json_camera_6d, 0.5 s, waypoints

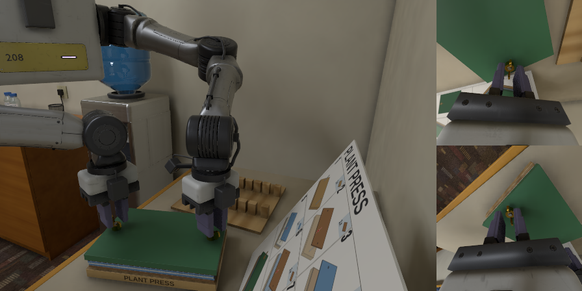R -208 140 547, -1 95 32, 73 -21 65, 20. L -13 149 520, 0 95 32, 76 -21 61, 20. Base. Camera 392, 0 -95 -32
{"right": {"position": [-0.208, 0.140, 0.547], "rotation": [-0.685, -0.234, 0.690, 0.729, -0.212, 0.651], "gripper": 0.020}, "left": {"position": [-0.013, 0.149, 0.520], "rotation": [-0.647, -0.244, 0.722, 0.762, -0.206, 0.614], "gripper": 0.020}, "base": [0.000, 0.000, 0.000]}

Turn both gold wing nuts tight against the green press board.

{"right": {"position": [-0.209, 0.144, 0.549], "rotation": [0.408, -0.288, 0.866, 0.913, 0.135, -0.385], "gripper": 0.020}, "left": {"position": [-0.013, 0.152, 0.522], "rotation": [0.453, -0.284, 0.845, 0.891, 0.143, -0.430], "gripper": 0.020}, "base": [0.000, 0.000, 0.000]}
